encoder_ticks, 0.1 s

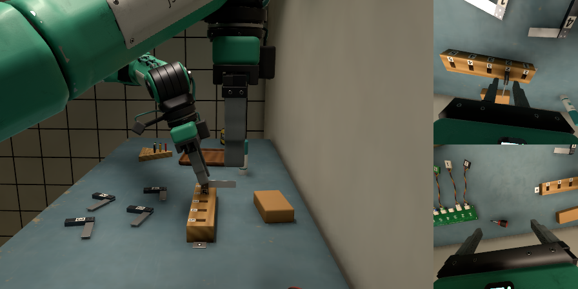R joints 82 27 -59 81 78 -115 49, 671 -171 1022, 0 0 -100, 0 100 0, 110. L joints 86 39 -91 108 67 -80 71, 617 149 874, 34 -1 -94, 0 100 0, 32. Torso joints 556. Camera 660 -610 1124, -2 97 -23, 100 2 1
2986,2351,1374,2967,2932,734,2611,110,3025,2496,1009,3280,2809,1137,2855,32,556

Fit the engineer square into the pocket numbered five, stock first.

2986,2351,1374,2967,2932,734,2611,110,3007,2496,1002,3277,2789,1151,2857,32,556
